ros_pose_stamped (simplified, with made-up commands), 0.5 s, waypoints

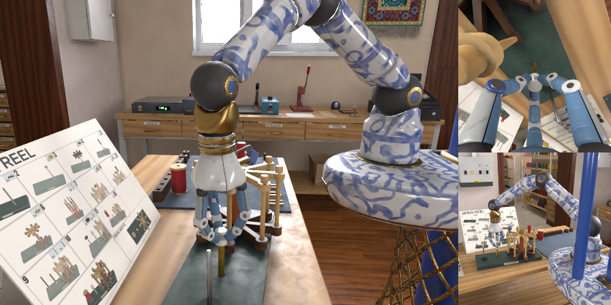R 474 349 115, -4 0 -100, -37 93 1, 11, tips 0 -13 146, 11 7 147, -12 6 146. Base. Camera 425 841 405, 7 -96 -28, -100 -7 0
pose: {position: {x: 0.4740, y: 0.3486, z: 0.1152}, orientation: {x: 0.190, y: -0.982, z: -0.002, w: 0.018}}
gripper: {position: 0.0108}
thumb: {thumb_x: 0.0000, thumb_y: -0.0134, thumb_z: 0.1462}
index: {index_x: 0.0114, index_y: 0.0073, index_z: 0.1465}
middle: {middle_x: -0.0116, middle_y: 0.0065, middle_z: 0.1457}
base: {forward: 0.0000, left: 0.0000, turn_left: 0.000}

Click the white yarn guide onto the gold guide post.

pose: {position: {x: 0.4732, y: 0.3483, z: 0.1127}, orientation: {x: 0.190, y: -0.982, z: -0.002, w: 0.018}}
gripper: {position: 0.0154}
thumb: {thumb_x: 0.0000, thumb_y: -0.0161, thumb_z: 0.1464}
index: {index_x: 0.0139, index_y: 0.0087, index_z: 0.1470}
middle: {middle_x: -0.0138, middle_y: 0.0078, middle_z: 0.1460}
